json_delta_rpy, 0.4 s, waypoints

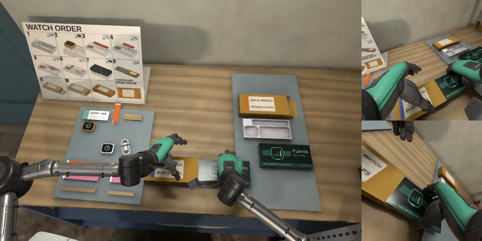R 458 -268 27, 0 -10 -99, 100 -2 0, 77, tips 14 2 124, 20 94 126, 4 94 125, -12 95 121, -28 90 109. L 468 -120 115, -5 -48 -88, -100 9 0, 96, tips 15 12 123, 21 -106 124, 4 -106 126, -13 -107 122, -28 -104 102. Base. Camera 186 -154 907, 47 4 -88, 6 -100 -2

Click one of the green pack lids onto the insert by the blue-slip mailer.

{"right": {"position": {"x": -0.7, "y": 18.8, "z": -0.7}, "rotation": {"roll": 0.7, "pitch": 0.0, "yaw": 0.1}, "grip": 0.65, "thumb": {"thumb_x": 2.9, "thumb_y": 40.9, "thumb_z": -6.0}, "index": {"index_x": -0.3, "index_y": -20.4, "index_z": 0.6}, "middle": {"middle_x": 0.7, "middle_y": -13.0, "middle_z": -1.0}, "ring": {"ring_x": 0.2, "ring_y": -7.1, "ring_z": 0.7}, "little": {"little_x": -0.1, "little_y": 0.1, "little_z": 0.5}}, "left": {"position": {"x": -0.2, "y": 0.8, "z": 0.8}, "rotation": {"roll": -0.1, "pitch": 0.0, "yaw": 0.0}, "thumb": {"thumb_x": 0.1, "thumb_y": -0.2, "thumb_z": -0.6}, "index": {"index_x": 0.0, "index_y": -0.4, "index_z": 0.5}, "middle": {"middle_x": 0.0, "middle_y": -0.2, "middle_z": 0.0}, "ring": {"ring_x": -0.1, "ring_y": 0.2, "ring_z": 0.2}, "little": {"little_x": 0.1, "little_y": 0.4, "little_z": 0.4}}, "base": {"forward": 0.0, "left": 0.2, "turn_left": 0.0}}
